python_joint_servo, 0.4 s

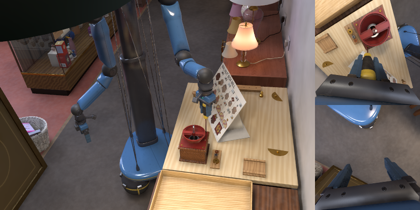R joints 78 -10 71 0 -62 0, 132 -449 726, 0 0 -100, 98 22 0, 94. L joints -3 31 79 0 -109 113, 611 188 1054, 1 0 -100, -94 -34 -1, 30. Torso joints 831. Base. Camera 1761 -362 2111, -76 20 -61, 33 94 -10
right.servo_j([1.353, -0.168, 1.248, 0.000, -1.076, -0.005])
right.gripper.move(0.094)
left.servo_j([-0.052, 0.543, 1.373, 0.002, -1.910, 1.970])
left.gripper.move(0.030)
torso.move(0.831)
base.move(0.000, 0.000, 0.000)

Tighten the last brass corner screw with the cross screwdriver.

right.servo_j([1.351, -0.169, 1.248, -0.001, -1.076, -0.002])
left.servo_j([-0.052, 0.544, 1.353, 0.001, -1.891, 2.295])
left.gripper.move(0.000)
